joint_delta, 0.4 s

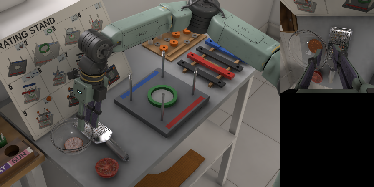R joints -10 100 -87 89 -77 79 79, 526 514 56, -9 24 -97, 32 -91 -25, 30. Torso joints 583. Base. Camera -204 772 882, 63 -38 -68, -51 -86 0

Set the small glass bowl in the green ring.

R500498498501498498500470 B500500500
